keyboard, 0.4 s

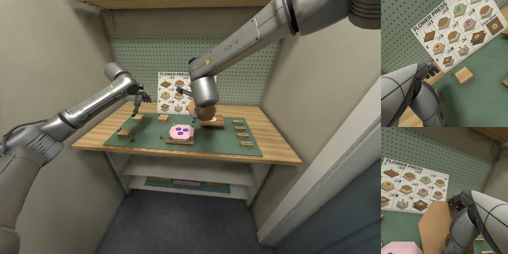R 43 272 559, -18 88 44, 47 -31 82, 104, tips 7 -25 126, 26 122 129, 6 121 130, -10 121 127. L -261 320 643, 0 100 -1, -11 -1 -99, 104, tips 6 38 115, 25 -139 115, 6 -140 116, -12 -140 112. Base. Head 1 34. Camera 455, 0 56 83, 100 0 0

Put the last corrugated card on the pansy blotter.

R> a53 f40 s4 k10 q10 l8 middle 1 -1 0
